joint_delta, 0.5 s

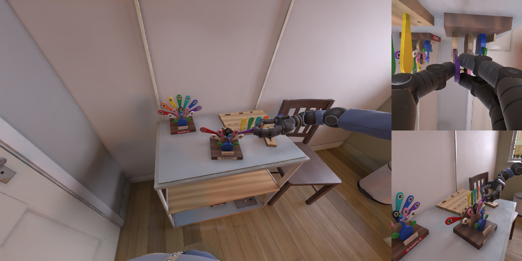R joints 102 64 -121 100 -12 61 -28, 715 -238 875, -18 94 -28, -98 -18 2, 1, tips 0 -12 176, 15 11 178, -15 11 178. Torso joints 512. Base. Camera 139 5 1336, 74 12 -66, 15 -99 -1

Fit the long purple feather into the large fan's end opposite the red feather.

R496498502499505501498499t500514494i500489495m500489496 B500500500
